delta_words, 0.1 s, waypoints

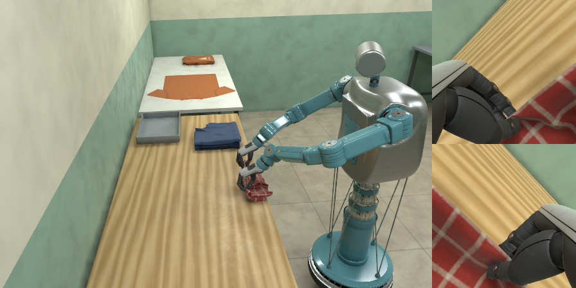R 125 959 1579, -9 100 0, -99 -9 -8, 0, tips 15 37 126, 21 52 126, 4 52 126. L 119 956 1382, -8 100 -1, 99 8 8, 0, tips 17 -38 123, 20 -54 125, 4 -53 124. Base. Camera 1018, -1 46 89, 100 2 0

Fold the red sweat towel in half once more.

R left 4 down 8 tipleft 1t502520493i499487496m501493496 L left 4 down 11 tipleft 1 close 1t500490496i500508497m500503499 B500500500
